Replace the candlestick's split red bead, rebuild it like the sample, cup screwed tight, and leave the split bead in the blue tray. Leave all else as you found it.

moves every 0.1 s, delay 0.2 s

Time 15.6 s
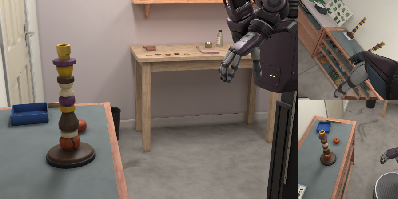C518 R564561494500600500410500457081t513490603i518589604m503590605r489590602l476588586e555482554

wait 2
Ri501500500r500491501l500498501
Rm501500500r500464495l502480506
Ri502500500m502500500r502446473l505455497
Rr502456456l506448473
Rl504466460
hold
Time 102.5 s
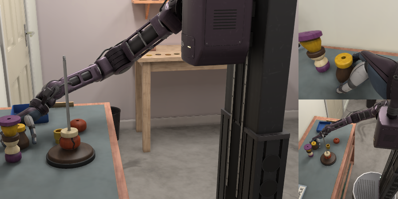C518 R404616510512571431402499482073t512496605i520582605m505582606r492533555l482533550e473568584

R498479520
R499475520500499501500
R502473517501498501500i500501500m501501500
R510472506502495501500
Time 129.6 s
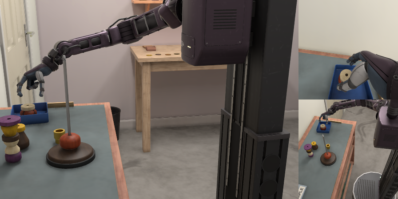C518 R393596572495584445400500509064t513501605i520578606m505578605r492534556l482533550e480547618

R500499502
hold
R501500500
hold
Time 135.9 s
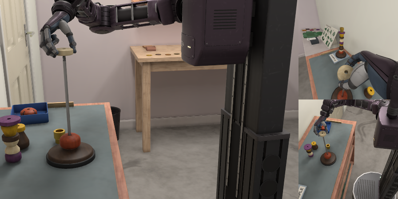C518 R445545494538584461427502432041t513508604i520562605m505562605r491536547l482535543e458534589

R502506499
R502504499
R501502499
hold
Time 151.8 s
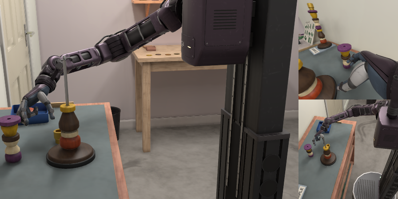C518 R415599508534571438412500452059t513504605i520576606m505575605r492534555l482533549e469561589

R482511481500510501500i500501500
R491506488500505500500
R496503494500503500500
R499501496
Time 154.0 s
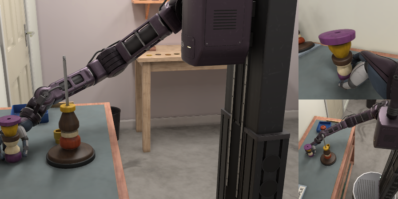C518 R406617488522570432405500470043t513510605i520567606m505564605r492534556l482533550e469567565

Ri500494500m501500500
Rt500499500i500494500
Rt500500499i500499500m500499500
Rt500508499i500497499m500495499r500500499l500500499
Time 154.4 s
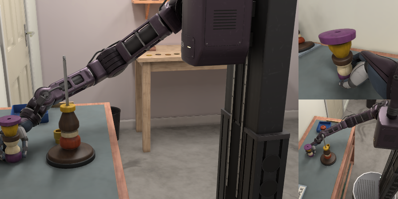C518 R406617488522570432405500470040t513510605i520562606m506564606r492534556l482533550e469567565

Rt501515498i499495498m500493498r500500497l501500498
Rt501513499i499495499
Rt501513498i499494499m500494498l501500498
R501498499t501513498r500500498l500500498
R501497499t501514498m499493498r500500498
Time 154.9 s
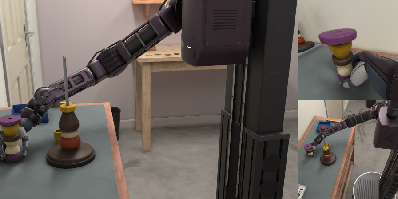C518 R406617488522570432405500470038t513511604i520562605m506562605r492534553l483533548e469567565

R501495499r500500498l500500498
R502495499t501514498i499493499r500500498
Rr500500498l501501498
Rt501515498r500500498
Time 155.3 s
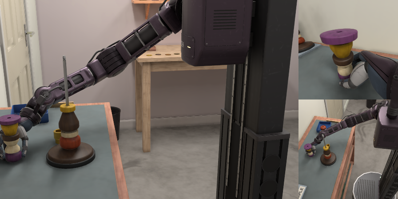C518 R406616488522570432405500470038t513512604i520562605m505562605r492533551l482533546e468566566

R501499499t501516498m500492498r500500498l500500498
Rt501518497i500491498m500491497l500500498
R501498499r499501498
R501496500l500501499
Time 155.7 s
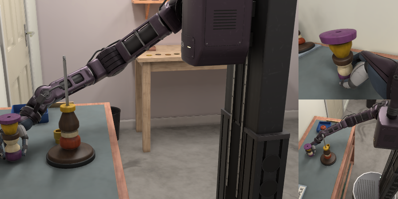C518 R406615488522570432405500470037t513512604i520562605m505562605r492533549l482533544e468566566

R501493500
R502487499
R503481500
R505474500500499501500r500501499l500501500
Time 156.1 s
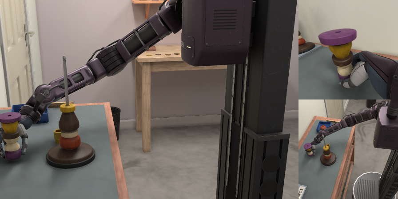C518 R406614488522570432405500470037t512512604i520561605m505562605r491534548l482534543e468565568

R507468501500497500500
R512461501500495500500
R515456501500494500500
R518452502500492500500
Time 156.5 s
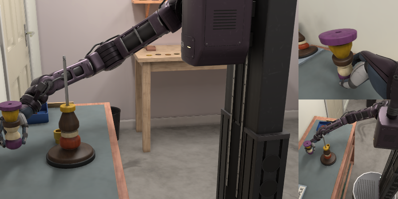C518 R409601489524571433406500467037t512512604i520561605m505562605r491535547l482535543e465560575

R520448502500492500500
R520446502500491500500
R520446501500491500500
R520447501500491500500
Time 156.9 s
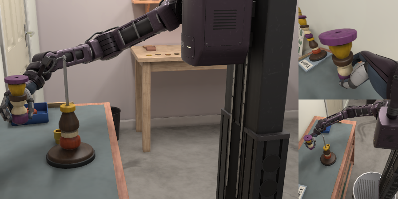C518 R416580490530571436410500457037t512512604i520561605m505562605r491535547l482535543e462552584

R520446502500492500500
R520446502500492500500
R519448502500492500500
R518453501500492500500
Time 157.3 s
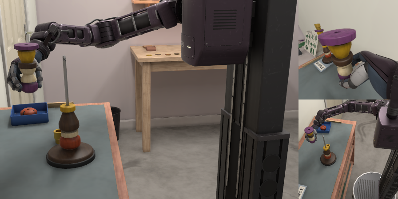C518 R423561491536571440414499448037t512512604i520561605m505562605r491535547l482535543e460542588

R519459501500493500500
R521468502499493500500
R524477503499493500500
R527488503500494500500
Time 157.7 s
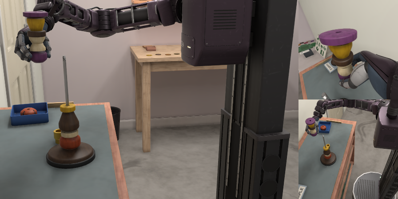C518 R431543492542571444420499440037t512512604i520561605m505562605r491535547l482535543e458535589

R527495503500495500500
R524502503500496500500
R519506502500497499500t503518497i498491498r500501500
R511507501
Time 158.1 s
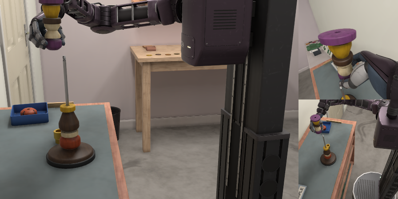C518 R441539494546571447425499434037t512512604i520561605m505562605r491535547l482535543e459534593

R505505499500499500500
R502503499
hold
R501500499
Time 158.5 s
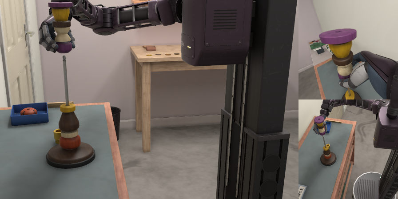C518 R445541495548571448427499432037t513512604i519561605m505562605r492536547l482535543e460536594

hold
hold
R502500499t500518497m501492498
R502501499
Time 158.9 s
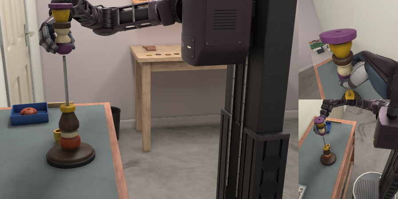C518 R445542495548571448427499432037t513512604i519561605m505562605r492536547l482535543e460536594

R502502500
R501503500
R501504499
R501505499
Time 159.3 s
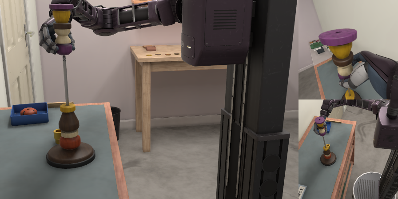C518 R445543495548571448427499432037t512512604i519561605m506562605r492536547l482535543e460537594

R502505499
R502505499
R502504499
R501503499
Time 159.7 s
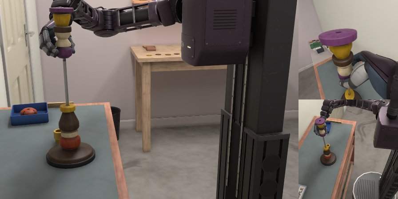C518 R445545495548571448427499432037t512512604i519561605m506562605r492536547l482535543e461538594

hold
hold
Rt503518497
hold
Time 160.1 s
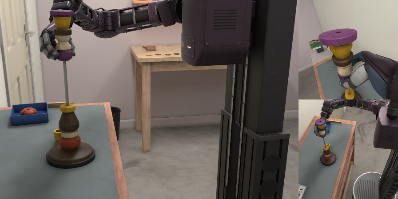C518 R445546495548571448427499432037t512512604i519561605m506562605r492536547l482535543e461538594

R502504499
R502509499
R501515500
R501520500
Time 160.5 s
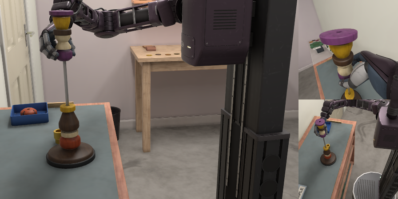C518 R445548495548571448427499432037t513512604i519561605m506562605r492536547l482535543e461539594

R501522499
R502522499
R502522499
R501523500
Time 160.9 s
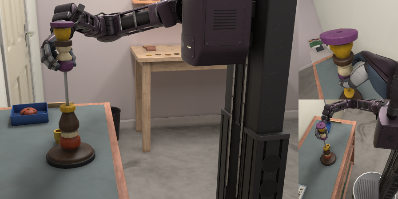C518 R445556495548571448427499432037t513512604i519561605m506562605r492536547l482535543e463544595

R501523499
R501522499500500500500
R502522499
R501522499e504507502
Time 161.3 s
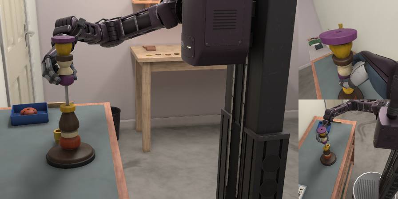C518 R445565495548571448427499432037t513512604i519561605m506562605r492536547l482535543e465549595

R501521499
R501518500
R502513499
R502509499t501514498i500494499m499493498
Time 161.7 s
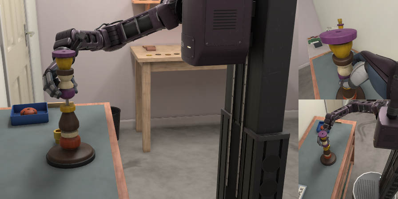C518 R445575495548570448427499432037t513512604i519561605m506562605r492536547l482535543e466552596

R501504499t500505500i500498500m500498500
Rt500499500i500501500m500501500
Rt500497500i499503500m501503500
Rt500495500i499505500m500505500
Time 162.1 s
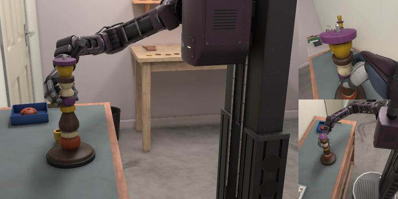C518 R445578495548570448427499432040t513510605i520563605m506563605r492536547l482535543e467553595

Rt500489500i500514500m500514500r500500503l500498502
Rt500493500i501512500m500511500r500499503l501498503
Rt500497500i501508500m500507500r500498506l500498504
hold
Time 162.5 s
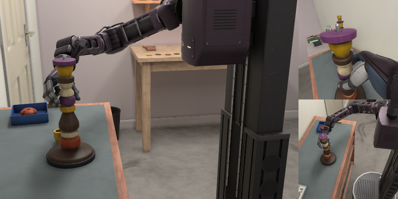C518 R445578495548570448427499432059t513502605i520574606m506574605r492536549l482534544e467553595

Rr500500503
Rr500500502l500500501
R501499500r500500502l501500501
R500499501l501500501
R498498503l500500501
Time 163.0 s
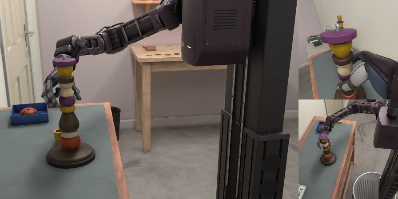C518 R445578495548570448427499432061t513503605i520576606m506575605r492534554l482533548e467553596

R495496506l500500502
R489493512
R484491518
R481489521
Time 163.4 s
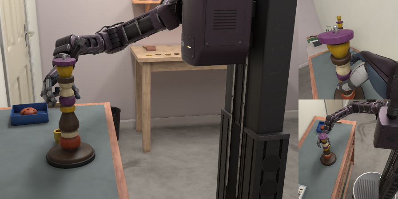C518 R442576498548570448427499432061t513503605i520576606m506575605r492534555l482533549e467552597

R482489520
R487492514
R493495508
R497497503
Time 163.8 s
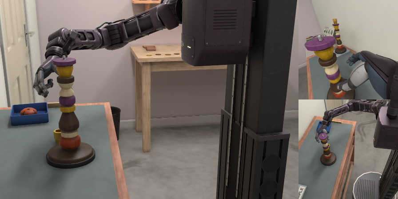C518 R435572506548570448427499432061t513503605i520576606m506575605r492534555l482533550e467549600

hold
hold
hold
R502501499
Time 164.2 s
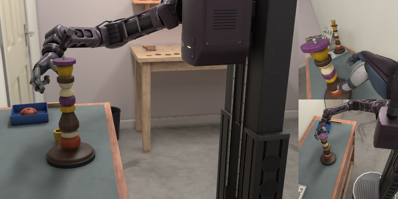C518 R434572507548570448427499432061t513503605i520576606m506575605r492534555l482533550e467549600

R503505498503500500500
R505513497508501501500
R507522496514501503500e494490496
R508530497518502505500e491484495
R507535501521503508500e490482494
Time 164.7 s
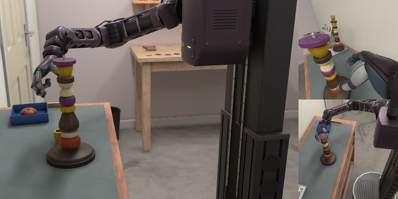C518 R435579506546578457426507433061t513503605i520576606m506575605r492534555l482533550e466547599

R505537506522504511500e490482493
R502534511522505514500e490480492
R499530515520505516500e491478493
R496525517517504517500e492477494
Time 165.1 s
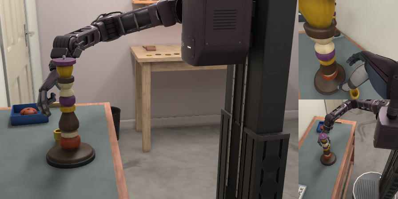C518 R436592510532592478421513440061t513503605i520576606m506575605r492534555l482533550e462540597

R495519518513503517500e493478494
R495513517510502515500e495480497
R496508515507501512500e496483496
R497504511505500509500e498488499
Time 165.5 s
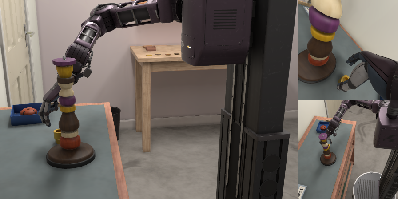C518 R433602518507600497416504446061t513503605i520576606m506575605r492534555l482533550e459531594

R498502506503500505500e499493500
R500501502501500502500e499497498
Re500499500
hold
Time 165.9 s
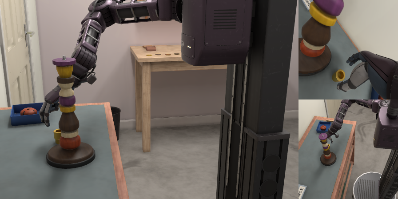C518 R431603521500600500416500446061t513503605i520576606m506575605r492534555l482533550e459527594

hold
R501504499t500504500i500496500m500495500
R501510499
R500518499t499504500m500495500
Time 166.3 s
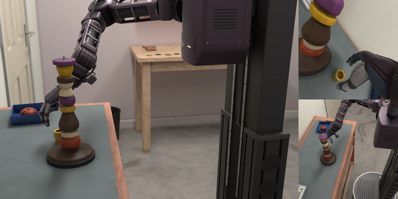C518 R432603521500600500416500446059t513503605i520575606m506575605r492534555l482533550e459528594

R500522499t499504500i500496500m500495500
R501519499t500504500i500496500m500495500
R501513500t500504500i500496500m500495500
R501507500t500504500i500496500m500495500
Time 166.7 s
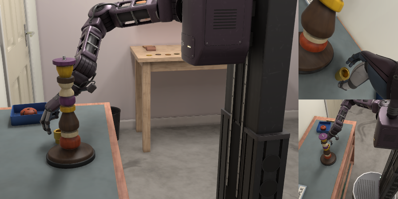C518 R431611521500600500416500446048t512508605i520570606m506568605r492534555l482533550e459533592

R501503499t500504500i500495500m500495500
Rt500504500i500495500m500495500
Rt500504500i500495500m500494500
Rt500504500i500494500m500494500
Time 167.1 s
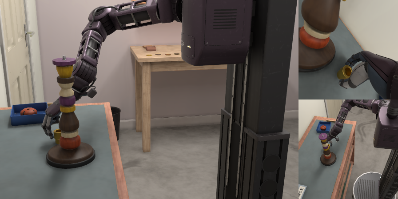C518 R431613521500600500416500446038t513513605i520565606m506562605r492534555l482533550e459535592

Rt500505500i500494500m499500500
Rt500500499i500494500
Ri500494500
Rt500505499i500497499m500496499
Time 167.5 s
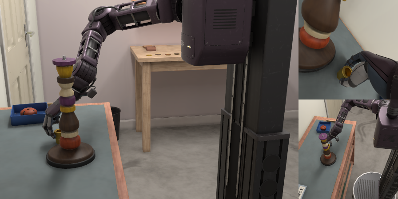C518 R431613521500600500416500446032t513514605i520558606m505561606r492534555l482533550e459535592

Rt501514498i499495498m500493498r500500499l500500499
Rt501517497i499495498m500492497r500500497l501500498
Rt501513498i499495499m500495498
Rt501514498i499494499m500494498l501500498
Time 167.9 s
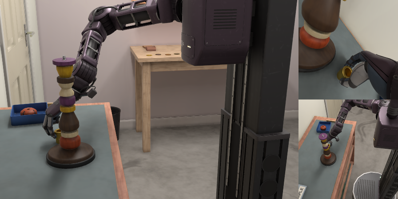C518 R431613521500600500416500446029t513516604i520557605m505558605r492534554l482533549e459535592

R501495499r500500498l501500498
R501489499i499493498r500500498
R501479498501499501500m500493498r500500498l500500498
R502469497501498501500
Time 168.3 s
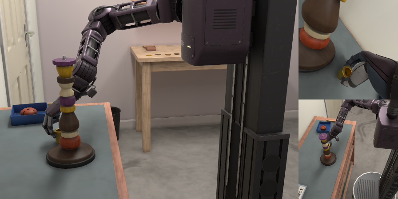C518 R431611521500600500416500445029t513516605i520558605m505559605r492534551l483533546e459534592

R504458493500495500500t501514497r500500498l500500498
R506450490500491500500t501516496i499492498m500492497r500500498e498463502
R507446488500489500500t502518496i499491498m500491497l500501499
R508445487500488500500t502519496r500501498l500501499
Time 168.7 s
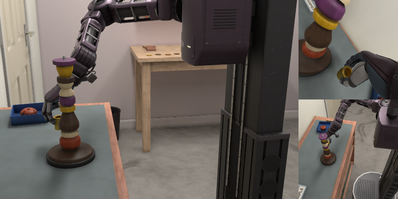C518 R432596519500600500420500440029t513516605i520557605m505558605r492534549l482533545e458523594

R508445487500488500500
R507445487500489500500l500501499
R507444487500489500500
R508445487500489500500e508464496
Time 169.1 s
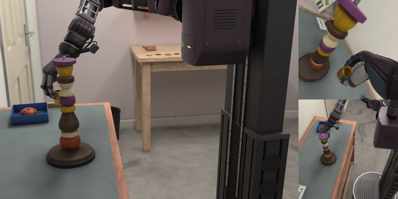C518 R435571513499600500433500426029t513517605i521557606m505558605r492535548l482534543e460507594

R508445487500488500500r499501499l500501500e509466496
R508446486500488500500
R508448486500488499500
R509452485501489499500
